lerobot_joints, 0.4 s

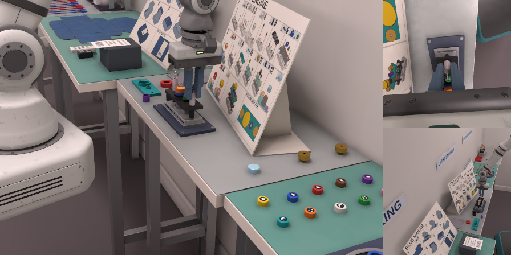R joints 7 19 129 7 32 -88, 454 -33 89, 1 6 -100, -97 26 0, 12. Torso joints 471. Base. Camera -191 -827 481, 57 70 -42, 78 -62 2
{"j1.pos": 6.9, "j2.pos": 19.1, "j3.pos": 129.2, "j4.pos": 7.2, "j5.pos": 31.5, "j6.pos": -88.0, "grip.pos": 11, "t1.pos": 471.2, "forward.pos": 0.0, "left.pos": 0.0, "turn_left.pos": 0.0}

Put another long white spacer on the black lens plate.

{"j1.pos": 6.8, "j2.pos": 19.4, "j3.pos": 129.2, "j4.pos": 7.2, "j5.pos": 31.2, "j6.pos": -88.0, "grip.pos": 24, "t1.pos": 471.2, "forward.pos": -0.1, "left.pos": 0.0, "turn_left.pos": 0.0}
